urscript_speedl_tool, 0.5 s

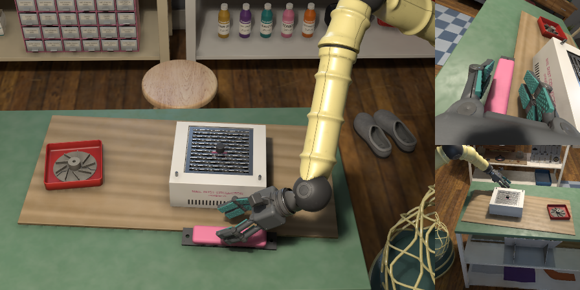R 47 1260 1004, -79 60 9, 5 -9 100, 62. Base. Camera 1332, 1 70 71, 100 -2 0

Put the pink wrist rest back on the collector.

speedl(in_tool([-0.044, -0.015, 0.035, -0.12, 0.00, -0.17]), a=5)
rq_move(114)
set_base([0.000, 0.000, 0.000])
